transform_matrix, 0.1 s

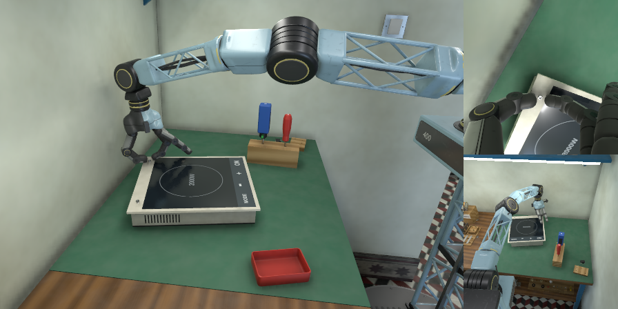R 956 -197 78, -9 -4 -100, -89 -45 9, 13, tips 0 -19 158, 30 122 160, 0 17 160, -30 125 157. Base. Camera 685 741 557, 0 -90 -43, -100 -2 4
matrix: 0.455 -0.886 -0.087 0.956 -0.890 -0.454 -0.039 -0.197 -0.004 0.095 -0.995 0.078; gripper: 0.013; thumb: 0.000 -0.019 0.158; index: 0.030 0.122 0.160; middle: 0.000 0.017 0.160; ring: -0.030 0.125 0.157
base: 0.000 0.000 0.000

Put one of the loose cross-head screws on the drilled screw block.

gripper: 0.004; thumb: 0.000 -0.015 0.158; index: 0.030 0.125 0.157; middle: 0.000 0.012 0.160
